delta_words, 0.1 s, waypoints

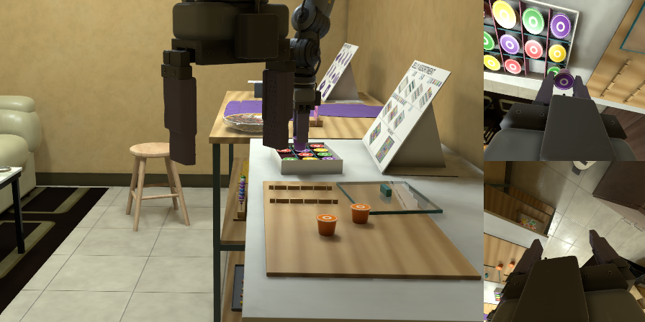R -9 110 520, 0 100 0, -80 0 -60, 94. L 150 288 1435, 0 100 0, 8 0 -100, 39. Base. Camera 389, 0 24 97, 100 -1 0

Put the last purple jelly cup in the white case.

R near 1 L left 21 down 5 away 59 tipaway 0 close 1 B500500500
